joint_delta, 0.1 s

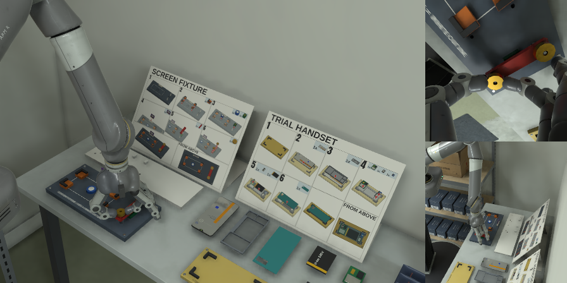R joints -7 56 -31 126 81 28 -53, 424 -159 49, 1 -2 -100, 61 -79 3, 20, tips 0 -24 158, 30 95 176, 0 19 160, -30 95 176. Torso joints 906. Base. Camera -378 -623 964, 79 21 -58, 31 -95 8

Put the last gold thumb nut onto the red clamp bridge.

R492506492499500508580485t500505499i500500500m500491496r500500500
